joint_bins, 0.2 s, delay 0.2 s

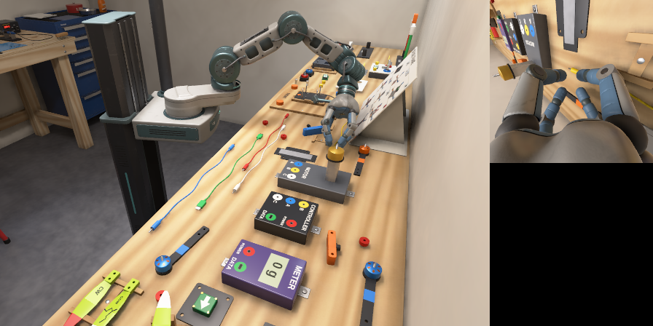R joints -24 18 53 76 69 44 -79, 612 -138 52, -17 -69 -71, 81 31 -50, 32, tips 0 -25 157, 26 0 157, 0 26 157, -26 0 158. Torso joints 576. Base. Camera 428 -1092 570, -10 83 -55, 99 13 1

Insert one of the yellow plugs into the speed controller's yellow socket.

127 130 127 131 126 127 130 52 128 128 128 128 128 128 128 128 128 128 128 128 128 128 128 128
